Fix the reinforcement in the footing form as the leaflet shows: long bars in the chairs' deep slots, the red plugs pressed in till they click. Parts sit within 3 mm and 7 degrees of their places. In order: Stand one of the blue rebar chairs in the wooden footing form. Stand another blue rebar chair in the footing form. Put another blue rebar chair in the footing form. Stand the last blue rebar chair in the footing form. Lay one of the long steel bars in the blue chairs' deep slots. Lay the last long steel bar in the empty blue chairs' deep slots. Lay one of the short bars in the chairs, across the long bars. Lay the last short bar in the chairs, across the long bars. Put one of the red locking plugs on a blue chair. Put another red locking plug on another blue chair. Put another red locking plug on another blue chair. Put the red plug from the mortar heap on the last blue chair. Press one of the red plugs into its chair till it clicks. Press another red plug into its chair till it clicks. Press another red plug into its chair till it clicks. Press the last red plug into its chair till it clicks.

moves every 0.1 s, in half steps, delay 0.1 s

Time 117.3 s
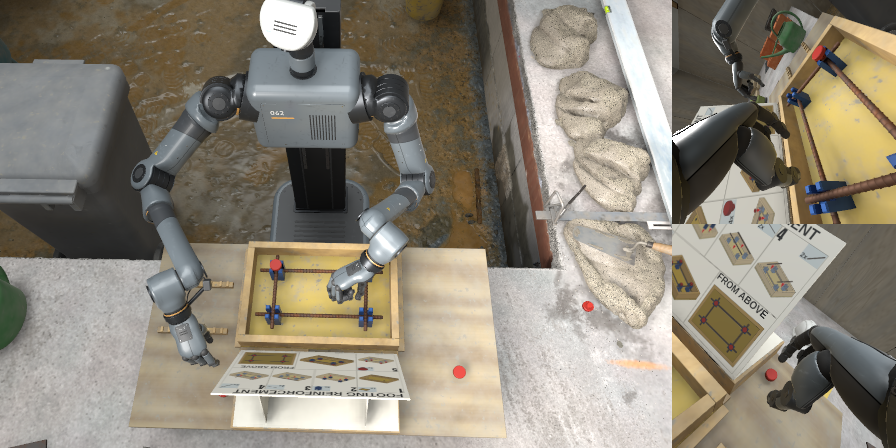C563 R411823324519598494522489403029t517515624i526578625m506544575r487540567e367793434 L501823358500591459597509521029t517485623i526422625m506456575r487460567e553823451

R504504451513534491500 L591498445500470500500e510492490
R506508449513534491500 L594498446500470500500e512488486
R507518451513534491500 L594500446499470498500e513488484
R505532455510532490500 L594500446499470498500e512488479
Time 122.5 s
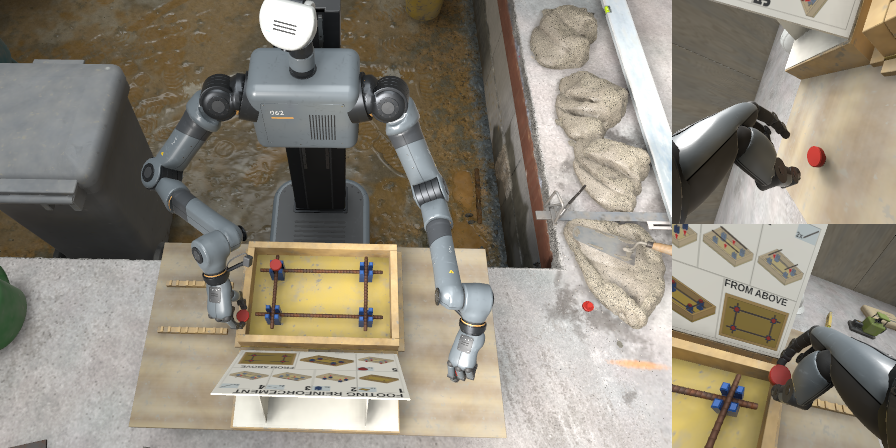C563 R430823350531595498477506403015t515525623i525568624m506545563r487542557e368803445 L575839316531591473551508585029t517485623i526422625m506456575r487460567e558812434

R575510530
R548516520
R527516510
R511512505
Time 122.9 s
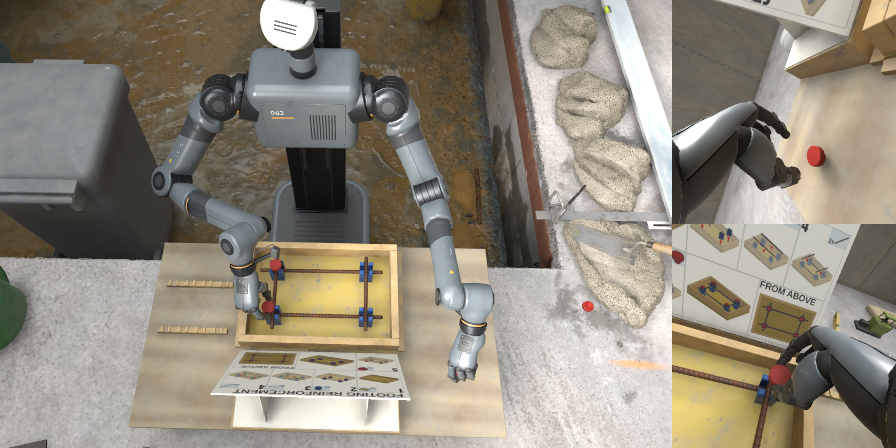C563 R444826356531595499477506403015t515525623i525568624m506545563r487542557e374808442 L575840316531591473551508585029t517485623i526422625m506456575r487460567e558812434

R503508500
hold
hold
Rt506519495r500501500
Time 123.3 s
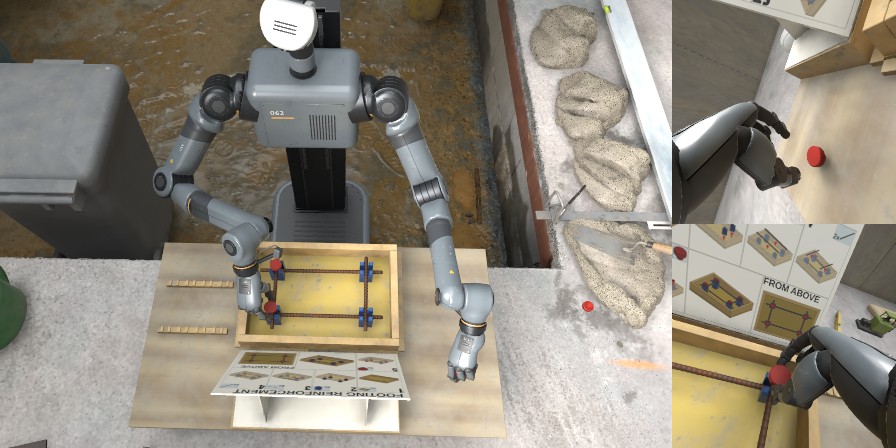C563 R445827356531595499477507403015t515525623i525568624m506545563r487542557e375808443 L575840316531591473551508585029t517485623i526422625m506456575r487460567e558812434

hold
hold
R500508500
R498518501
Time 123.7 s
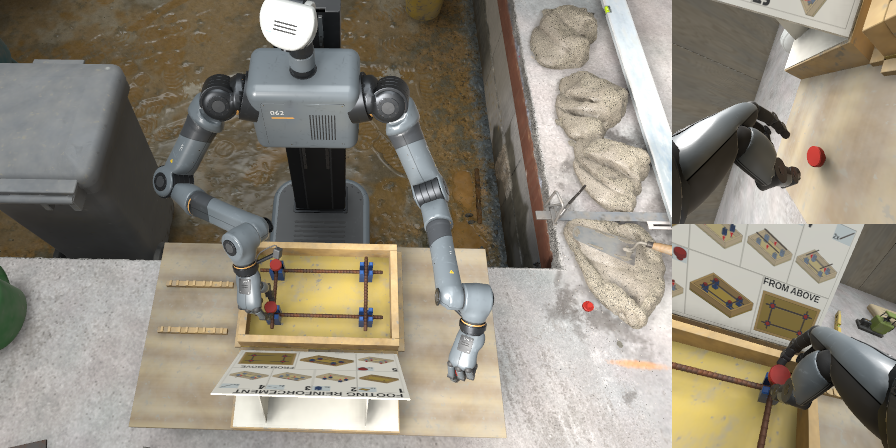C563 R445827356531595499477507403015t517525623i525568624m506545563r486543557e375808443 L575840316531591473551508585029t517485623i526422625m506456575r487460567e558812434

R500524503
R500522500
R500518500
R500516500
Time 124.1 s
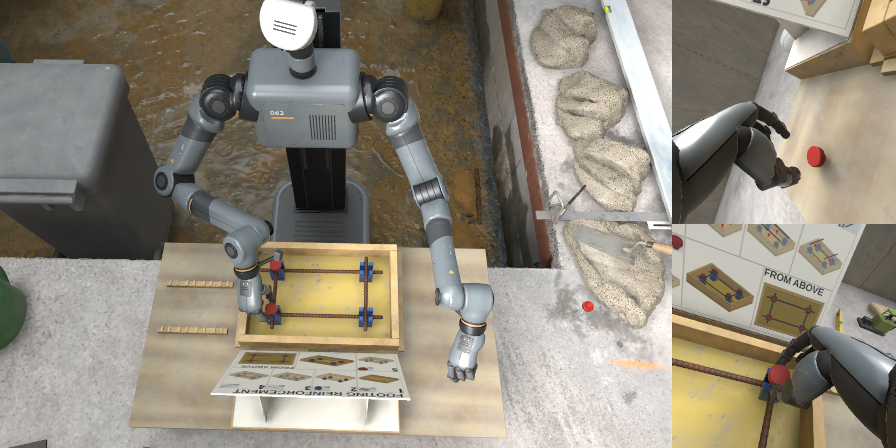C563 R445832356531595499477507403015t517525623i525568624m506545563r486543557e375810444 L575840316531591473551508585029t517485623i526422625m506456575r487460567e558812434

R500512500
R500506500
hold
R501502502
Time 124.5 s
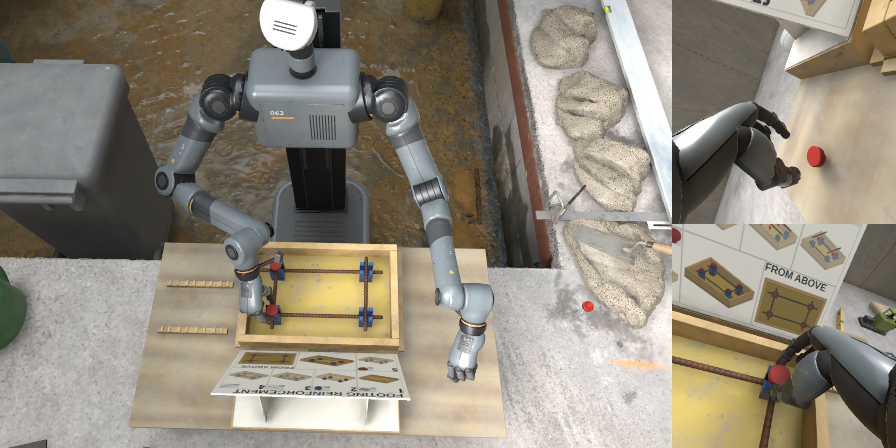C563 R445834356531595499477507403015t517525623i525568624m506545563r486543557e375810445 L575840316531591473551508585029t517485623i526422625m506456575r487460567e558812434

Rt503519495
R500500500
Rt502515496i499486496 L500502500
R500498500t501505499i499495499 L501512502
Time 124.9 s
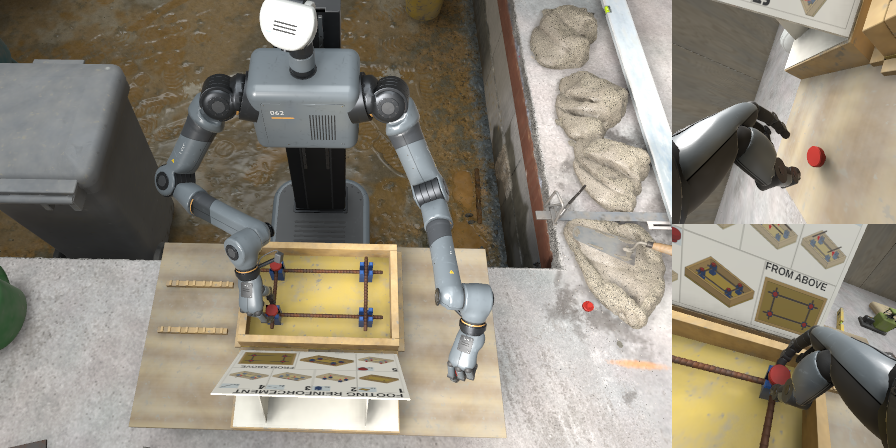C563 R445834356531595499477507403015t517525623i525568624m506545563r486543557e375810445 L575840316531591473551508585029t517485623i526422625m506456575r487460567e558812434

R500496500t501499500i500501500 L500526503
Rt501499500i500501500 L500544503
Rt501498500i500502500 L501554502498500501500t500497500i500503500
Rt500498500i500502500 L501548502t500491500i499509500
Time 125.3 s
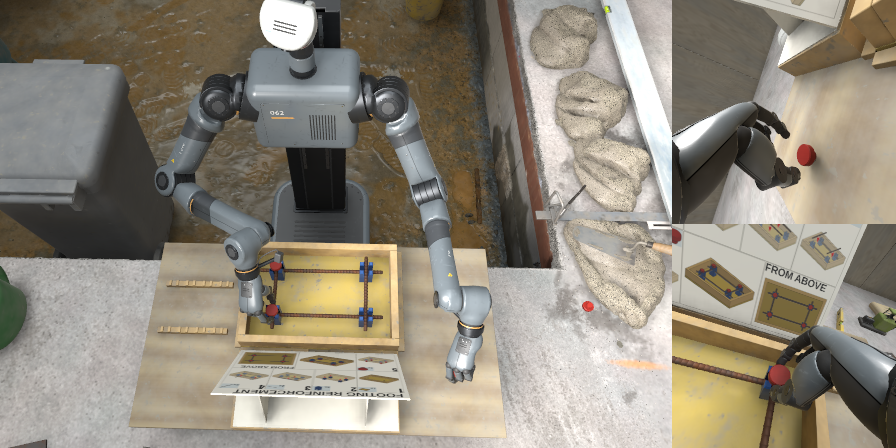C563 R445834356531595499477507403018t517523623i526570625m506545563r486543557e375810445 L575847317531591473551508585029t517485623i526422625m506456575r487460567e557813435

R500498500t500493500i500505500m500500502r500499501 L501534502t500488500i499512500
R500488500t500493500i501506500m500499506r500499505 L500516500t500489500i499512500
R500474500i500504500m500498507r500497507 L500504500t500492500i499506500
R500456500i500502500m500499508r500498507e495484482 Lt501496499i499507498m500500499r500500499
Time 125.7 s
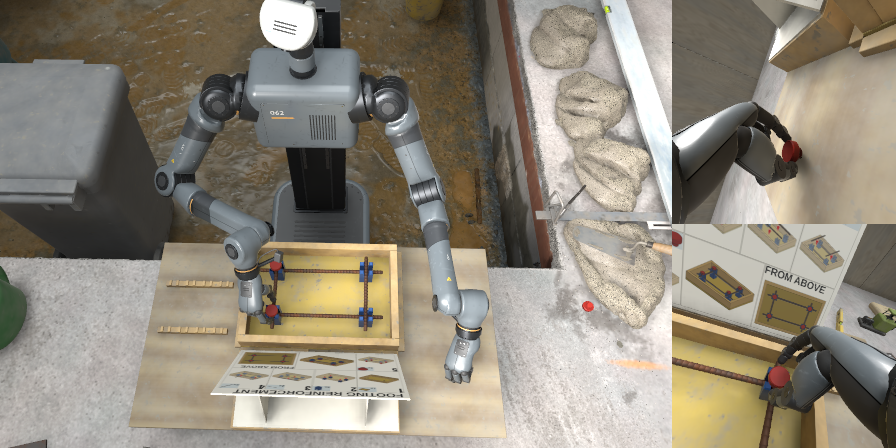C563 R445832356531595499477507403027t517517623i526576625m506544567r487542560e375810445 L575853317530591472551509585016t516477624i525431626m506456575r487460567e557814436

R496438498501498502500m500500506r500499505 Lt502489497i499514495m500500497r500500497
R480428489495494506500r500500503 L500502500t503483495i498520493
R463428479488490511500m500501502 Lt503482495i498518494m500500497r500500497
R448454471483486514500m500500501r500500501 Lt504479495i498519494m500500497r500500497
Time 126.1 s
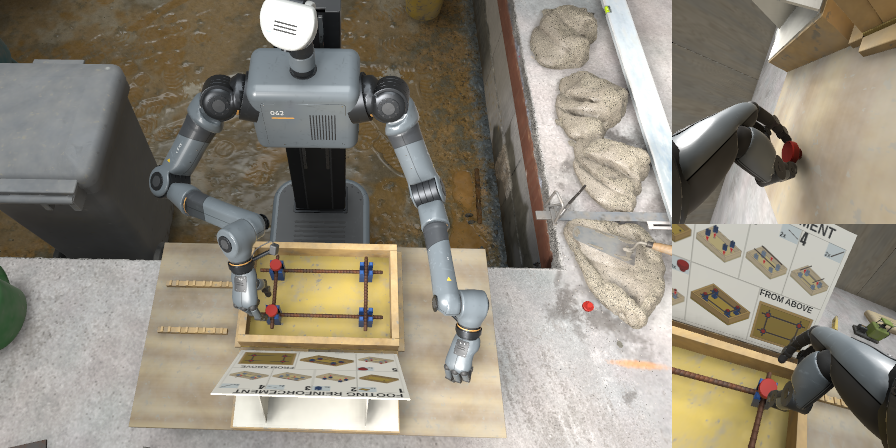C563 R442819354528596497480503402028t517515623i526577625m506544574r487540566e373806441 L575853317530591472551509585015t515477623i525433625m506456572r487460564e556814436

R439480465480482517500m500500501 L500498500m500500497r500500497
R432498462479480519500 L500486500t505480495m500500497r500500497
R430500464478480521500 L500470500e498500497
R430500464477482519500 L500446500i498520493m500500497r500499497
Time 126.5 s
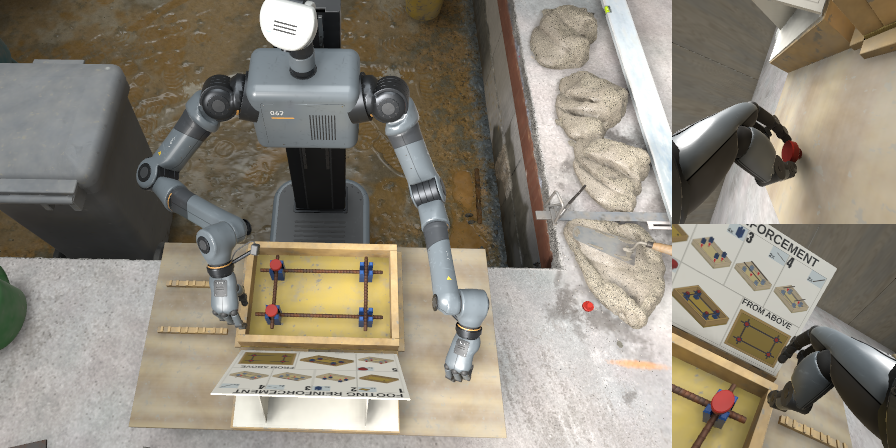C563 R428815346516598486494487401028t517515623i526577625m506544575r487540566e366800443 L575851317530591473551509585015t515476623i525433625m506456569r487460560e557814436

R430500464478482518500 L498424501
R433500464478482518500 L495406503
R434502466478482518500 L484400509501504502500m500500497r500499498
R441504468480482517500 L457420526503514500500
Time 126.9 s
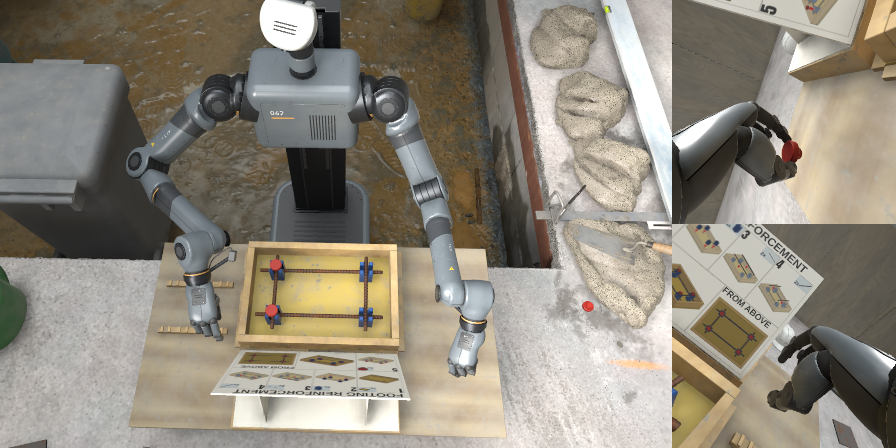C563 R413815338505596471511471405028t517515623i526577625m506544575r487540566e360796448 L574834317530591472552509585015t515476623i525433625m506456566r487459558e558812435

R450504474483486514500 L428450544502524499500
R466506483490492510500 L412478555500528500500
R479508491493494505500 L406494557500530500500
R492508496497498502500 L404504558501532502500e487528536
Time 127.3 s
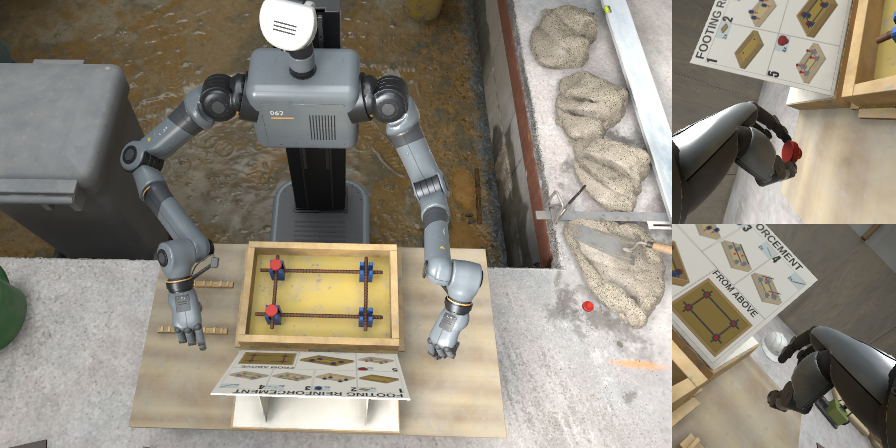C563 R404816332500593462522463410028t517515623i526577625m506544575r487540566e357793451 L558824327525591467565509575015t515476623i525433625m506456564r487458556e559814439

R497502500498500501500 L401504558501534502500
R500500500 L401502558501532502500
L404502558501532502500
L404502558501532502500
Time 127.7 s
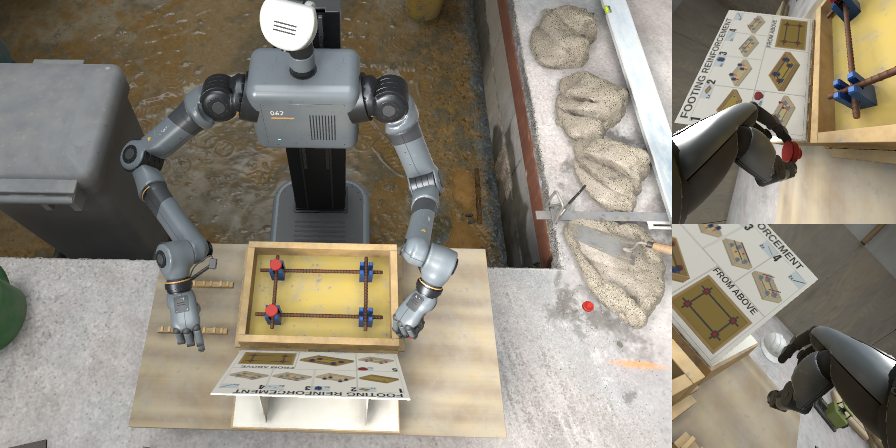C563 R403816332499592461523462410028t517515623i526577625m506544575r487540566e357793452 L537824339517591463581509558015t515476623i525433625m506456564r487458556e557820446

L404504555501532502500
L413504549501528502500e484514516
L428508544502524499500e483512514
L450510530500516500500
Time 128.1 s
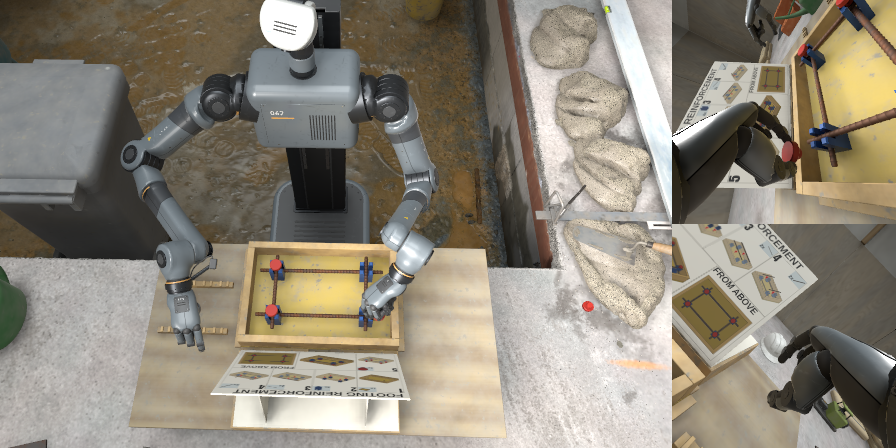C563 R403816332499592461523462410028t517515623i526577625m506544575r487540566e357793452 L517825350508591460592509539015t515476623i525433625m506456564r487458556e555823451

L471514518501510502500
L487512506
hold
L500502500t506480495m500499499r500499500
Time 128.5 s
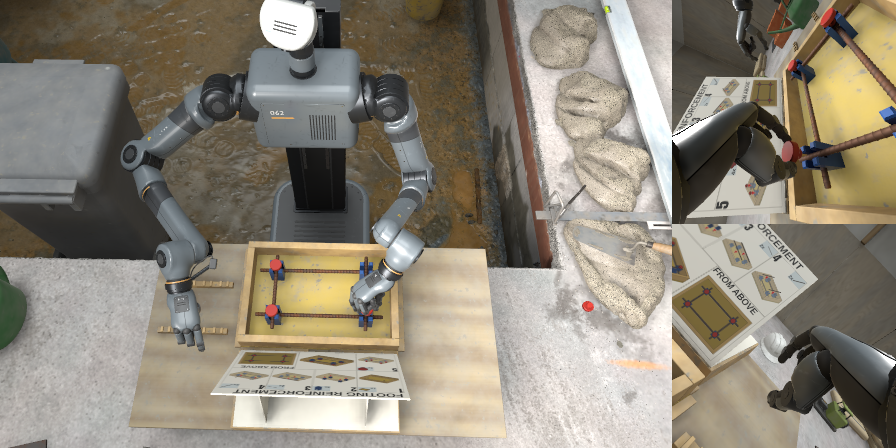C563 R403816332499592461523462410028t517515623i526577625m506544575r487540566e357793452 L512827353506591460594508533015t515476623i525433625m506456564r487458556e553824454

hold
hold
hold
L502510499498500501500
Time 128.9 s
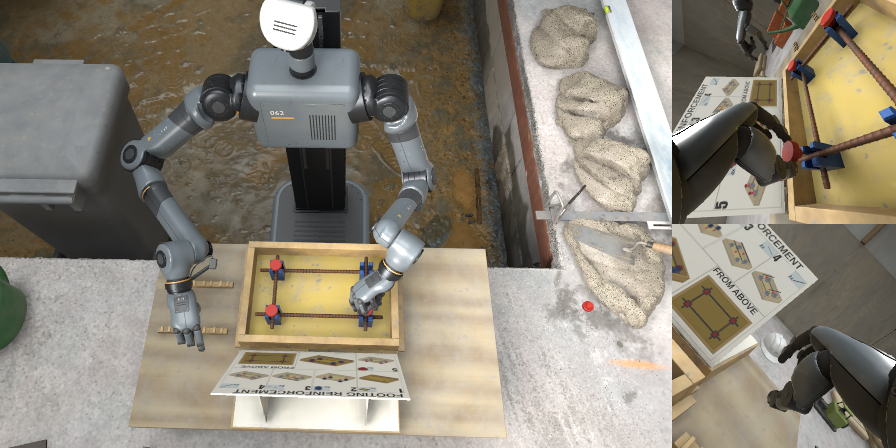C563 R403816332499592461523462410028t517515623i526577625m506544575r487540566e357793452 L512827353506591460594509533016t517476623i525433625m506455563r486457556e553824454

L500520497
L500524500
L500522500498500501500
L500520500
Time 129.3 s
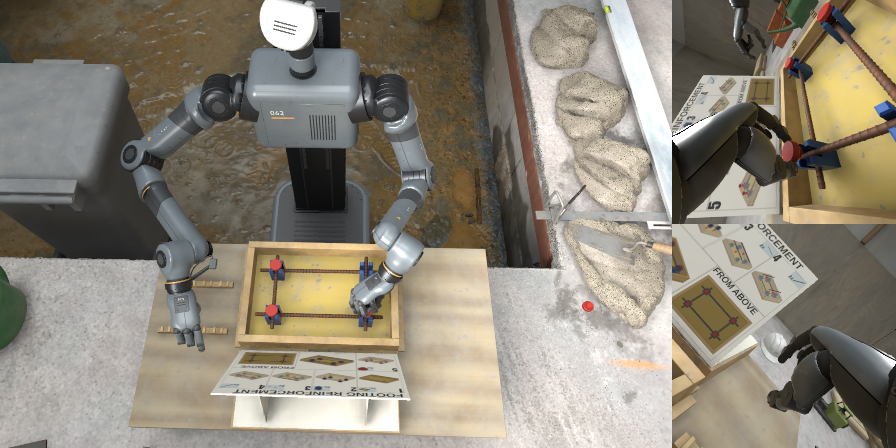C563 R403816332499592461523462410028t517515623i526577625m506544575r487540566e357793452 L512831353505591459594509533016t517476623i525433625m506455563r486457556e553824455

L500518500
L500512500
L500506500
hold
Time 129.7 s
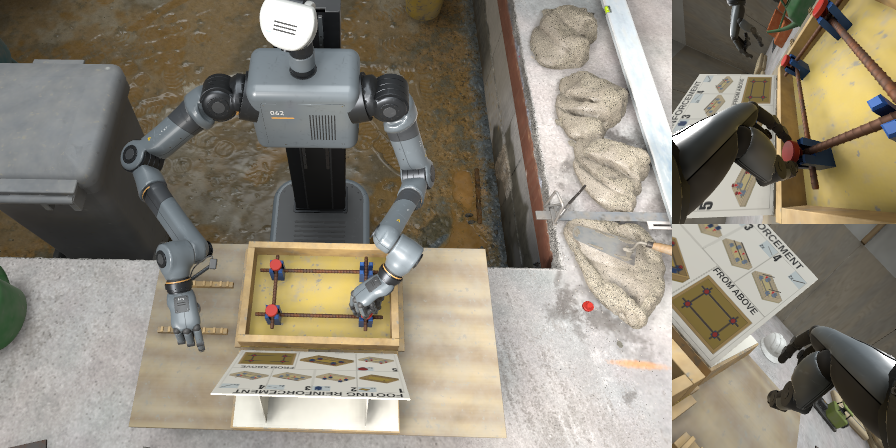C563 R403816332499592461523462410028t517515623i526577625m506544575r487540566e357793452 L512835353505591459594510533016t517476623i525433625m506455563r486457556e553825457

hold
R500490503 Lt503485496i499515495
R499480508500498500500 Lt501495499i500505499
R494476529501496502500e476470522 L501498502t500501500i500499500
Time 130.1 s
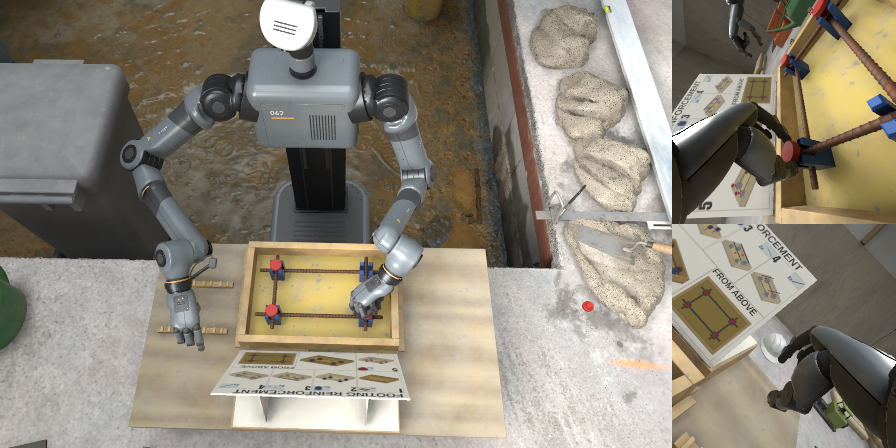C563 R403815332499592461523462410028t517515623i526577625m506544575r487540566e356793452 L512835353505591459594510533016t517477623i525433625m506455563r486457556e553825457

R488478552501492504500 Lt500501500i500499500
R483484573501490504500 Lt500502500i500498500
R480494590501488504500 L498496501t500502500i500498500
R479498598502486506500 L498486501t501505500i501494500m500501502r500501502
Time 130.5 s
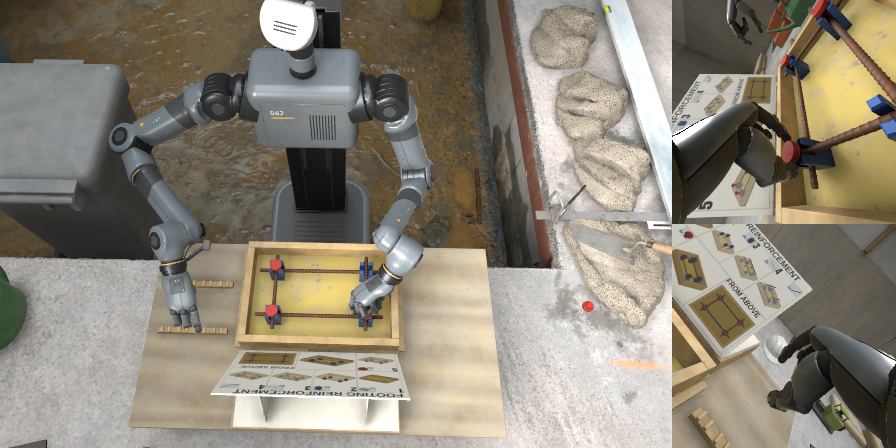C563 R400811345499592461530463412028t517515623i526577625m506544575r487540566e350785461 L512834353505591459594510533020t516479623i526430625m506455563r486457556e553825457

R479500598502486506500 L500472500t501507500i501493500m500501506r500501505
R481500594503486505500 L502452499t500505500m500500507r500503507
R483500590503486505500e496450591 L503434500500498500500m500500506r500502507
R486502581501488504500e504466585 L511422505500490500500m500500506r500501505
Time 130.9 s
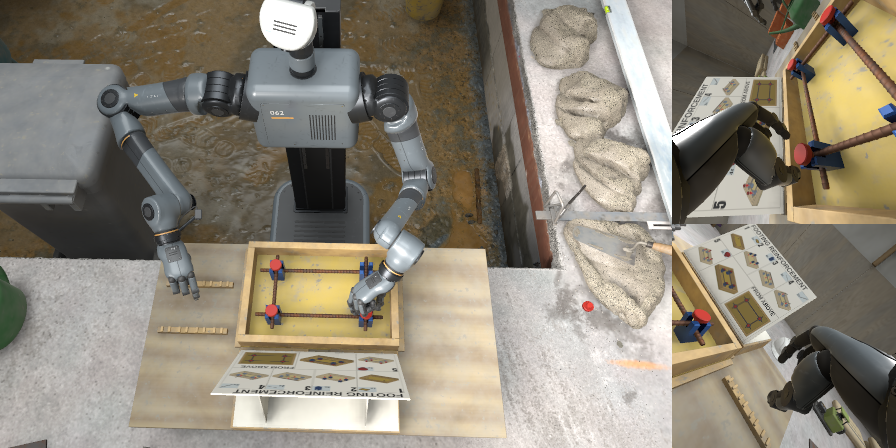C563 R396811366499593462541466415028t517515623i526577625m506544575r487540566e344770481 L512827353505591459594510533028t517485623i526423625m506456569r487459562e553824455

R485504569501490504500e507472573 L521424509501480502500m500501505r500500503
R489506550502492503500e508484553 L532450511503470500500
R492508530e507496534 L539480510503464500500r500500501
R495506513e503494515 L540496511500464500500
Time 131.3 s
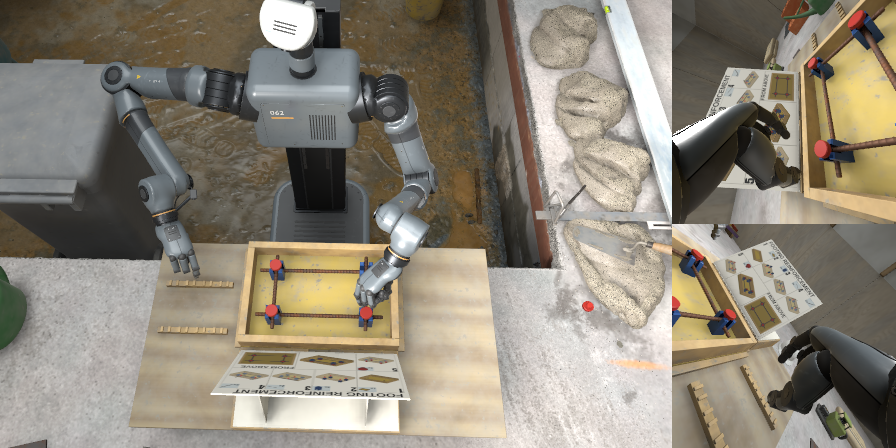C563 R393812379499593462547467418028t517515623i526577625m506544575r487540566e346765497 L517813355511591461587510549029t517485623i526423625m506457574r487460566e554823451

Re501498504 L539500514500464500500
L539500514500462500500
L541502513500462500500
L541500513502462499500
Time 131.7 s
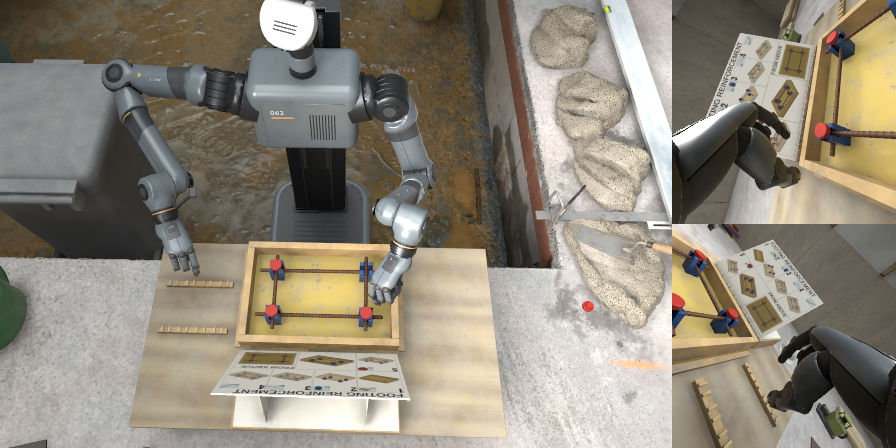C563 R393812380499593463547467418028t517515623i526577625m506544575r487540566e346765499 L526813358521592466570510571029t517485623i526423625m506457574r487460566e554825456

L541500513503462500500e486508512
L541500513501462502500
L541500513500462500500
L541500513502464499500
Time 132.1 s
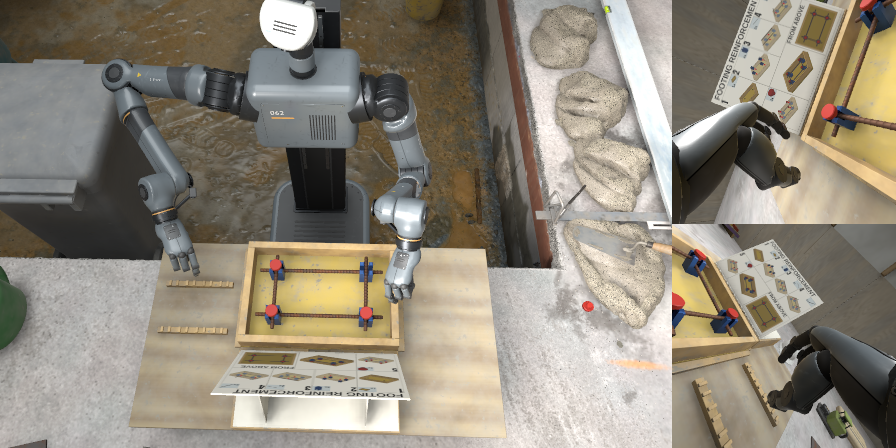C563 R393813380499593463547468418028t517515623i526577625m506544575r487540566e346765499 L536813361529592474547510588029t517485623i526423625m506457574r487460566e551826460

L541500513502464499500
L541500513502462499500
L541500513500462500500
L541500510500462500500
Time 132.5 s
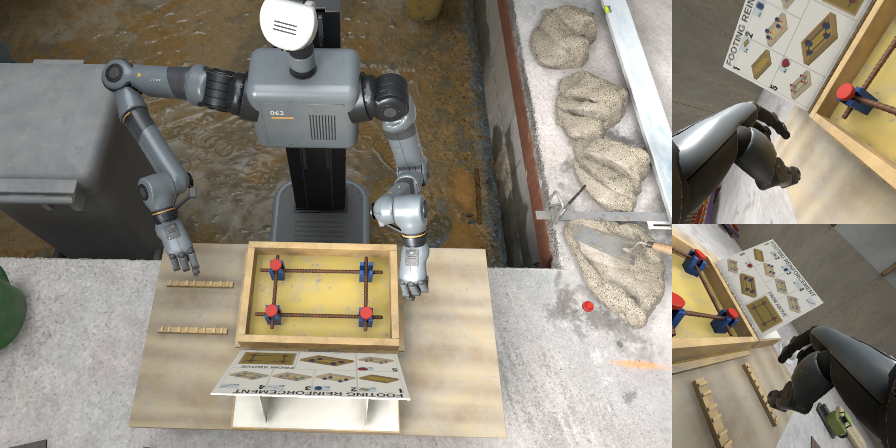C563 R393813380499593463547468418028t517515623i526577625m506544575r487540566e346765499 L545813364535592484521509597029t517485623i526423625m506457574r487460566e550827461

L542500512503462500500
L542500512503462500500
L542500512500464500500
L542500512500462500500
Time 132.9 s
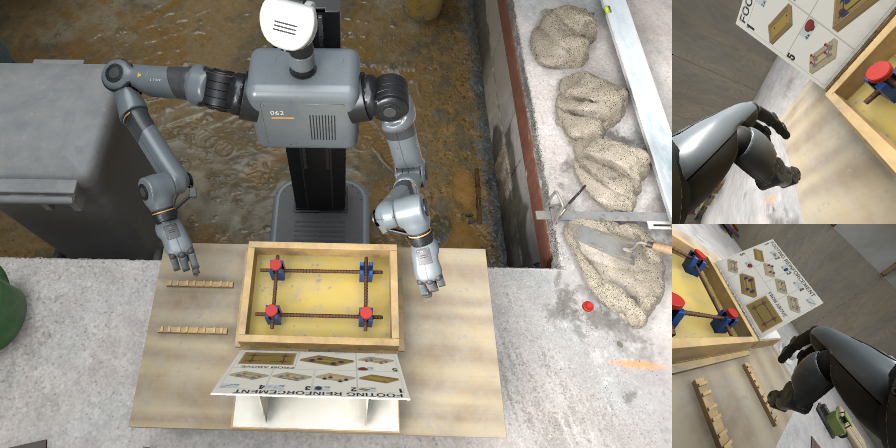C563 R393813380499593463547468418028t517515623i526577625m506544575r487540566e346765499 L554813367537593495492509599029t517485623i526423625m506457574r487460566e548827460

L541500513502462499500
L537502511502466499500
L533502509500472500500
L525504507500480500500
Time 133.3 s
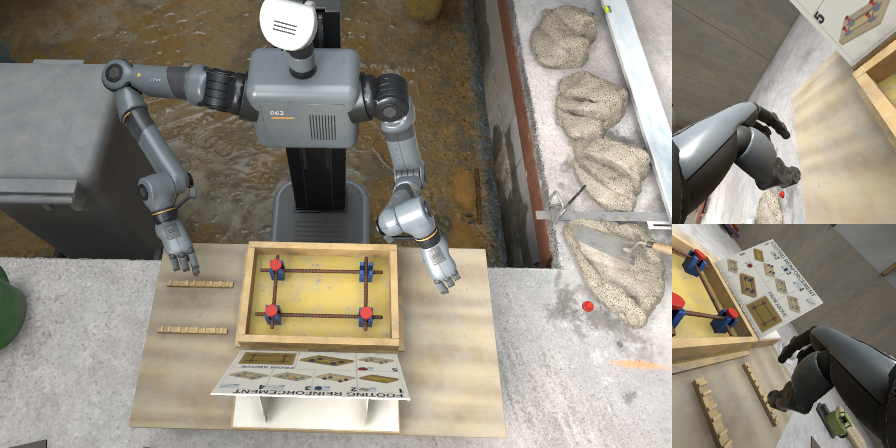C563 R393813380499593463547468418028t517515623i526577625m506544575r487540566e346765499 L563814370537593505467508594029t517485623i526423625m506457574r487460566e547827458

L515508504502488499500
L507508503502494499500
L501502502500498500500
L500500500
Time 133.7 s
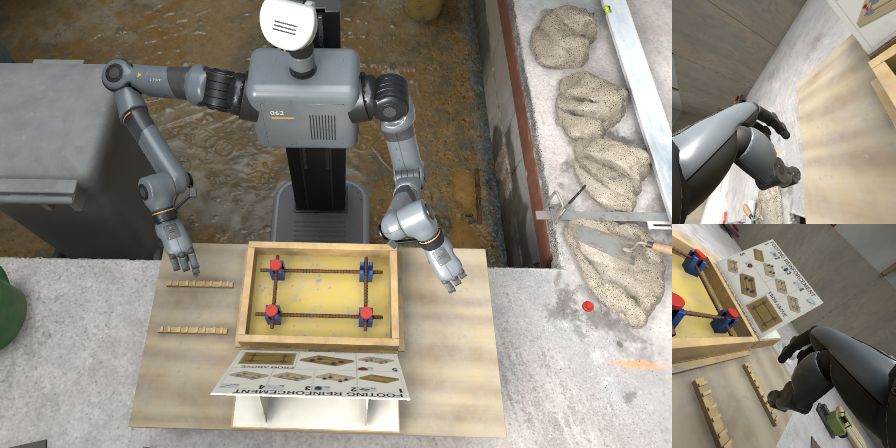C563 R393813380499593463547468418028t517515623i526577625m506544575r487540566e346765499 L566815371537593509459508591029t517485623i526423625m506457574r487460566e547827458

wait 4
R502500499
hold
hold
hold
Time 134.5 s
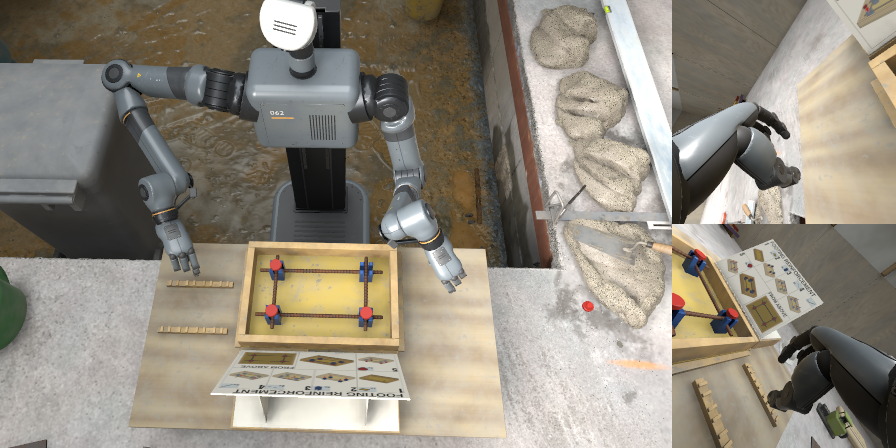C563 R393813380499593463547468418028t517515623i526577625m506544575r487540566e346765499 L566815371537593509459508591029t517485623i526423625m506457574r487460566e547827458

B498500498
B490500492
B479500483
B467501473
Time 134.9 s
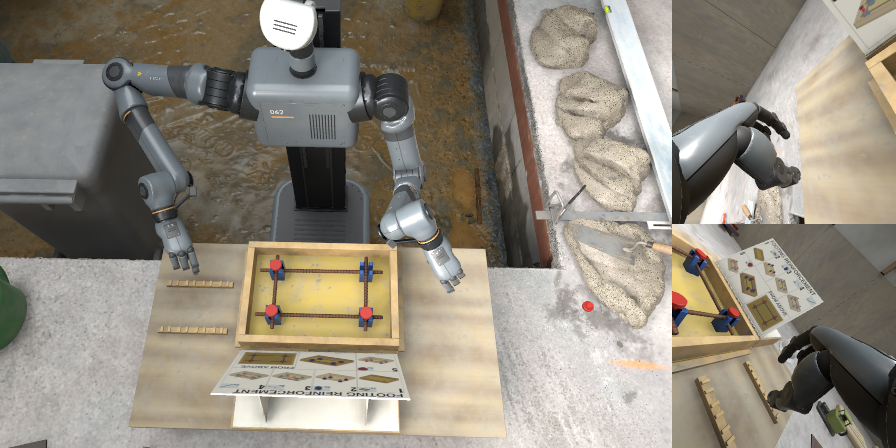C563 R392813383499593463546468417028t517515623i526577625m506544575r487540566e346765501 L564816372537593509460507591029t517485623i526423625m506457574r487460566e547827459

R498496511 L497494507 B456501464
B447502458
B441503454
B437503450
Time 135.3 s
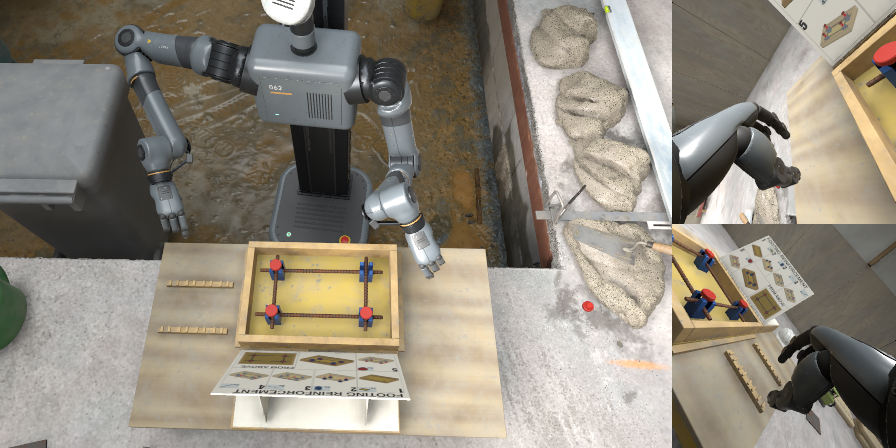C563 R381813413495593463537468413028t517515623i526577625m506544575r487540566e349765531 L551815383538593504471508595029t517485623i526423625m506457574r487460566e544827469

B435503450
B435503451
B437503452
L500500500 B442503456
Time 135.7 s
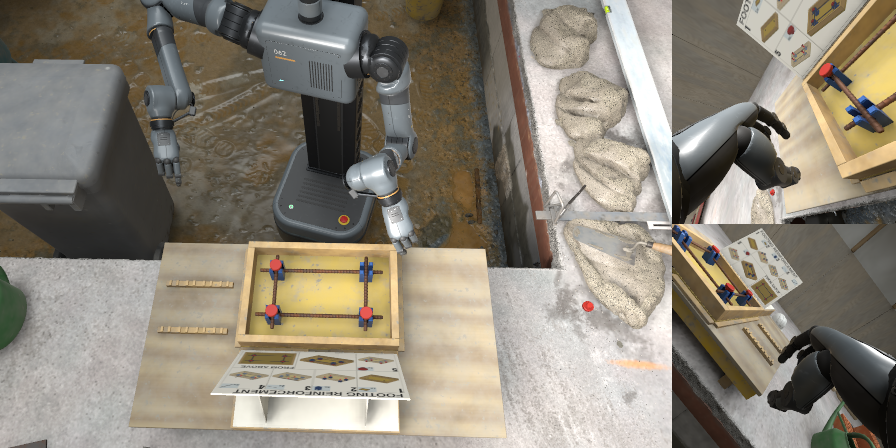C563 R373813456489593464523467408028t517515623i526577625m506544575r487540566e359765578 L536815400538593498486508599029t517485623i526423625m506457574r487460566e542827486

B449502461
B458502468
B468501477
L502502496 B479501485
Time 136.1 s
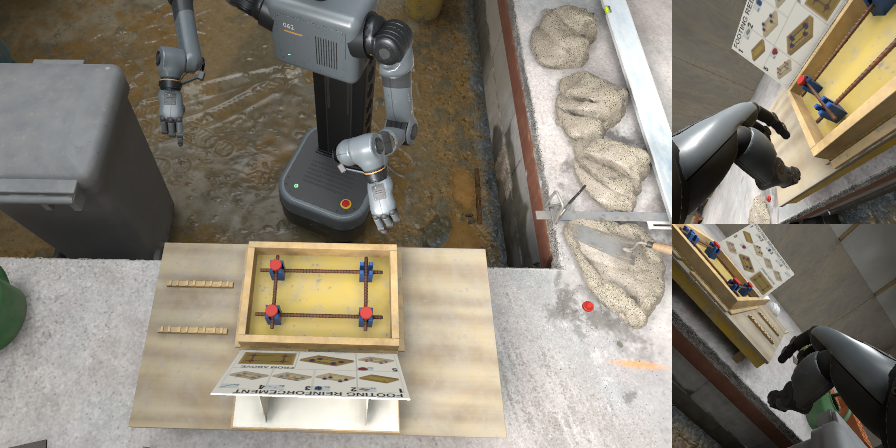C563 R371812489485593466512467406028t517515623i526577625m506544575r487540566e372765614 L527815415537593493497508600029t517485623i526423625m506457574r487460566e543827500

R500502493 B491500495
R500502493 B498500502
B501500510
B501500519
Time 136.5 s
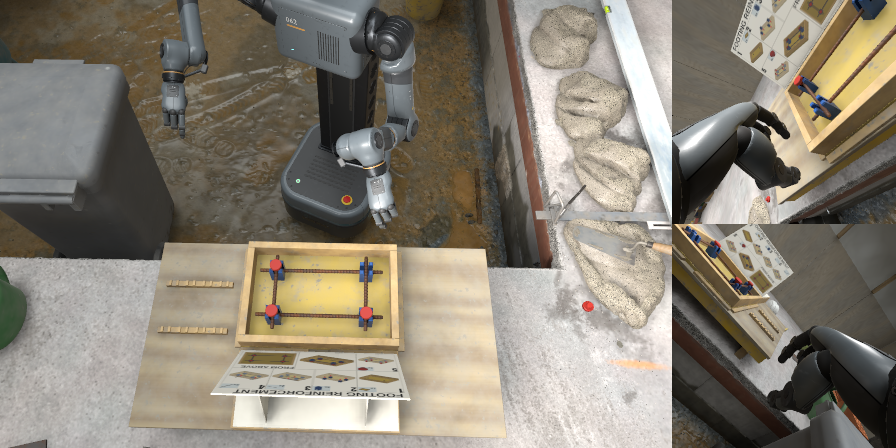C563 R372813493485593466511467406028t517515623i526577625m506544575r487540566e375765621 L527815417537593493498508600029t517485623i526423625m506457574r487460566e544827504

B500500527
R503498500 L504500502 B500500534
B500500541
R500500497500498500500 B500500548
